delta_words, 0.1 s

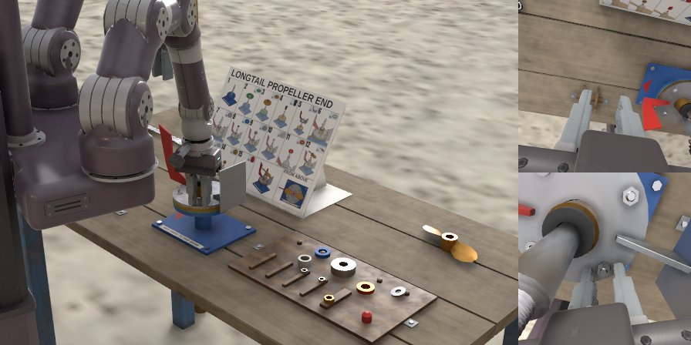R -137 840 1671, 0 100 0, 96 0 -29, 22. L -243 638 1974, 0 100 0, 71 0 -71, 30. Base. Camera 945, 0 42 91, 100 0 0

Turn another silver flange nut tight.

R right 4 ccw 30 L right 0 B500500500
